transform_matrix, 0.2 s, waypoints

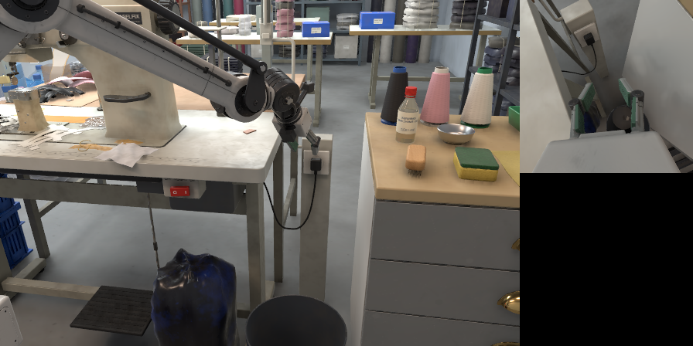R 747 -619 766, 61 -20 -77, -30 -95 0, 48. Base. Camera -325 -711 1173, 90 18 -41, 19 -98 -2
matrix: 0.730 -0.301 0.613 0.747 -0.229 -0.953 -0.196 -0.619 0.643 0.003 -0.765 0.766; gripper: 0.048
base: 0.000 0.000 0.000

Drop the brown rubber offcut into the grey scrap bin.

matrix: 0.719 -0.315 0.619 0.788 -0.234 -0.949 -0.211 -0.578 0.654 0.007 -0.756 0.807
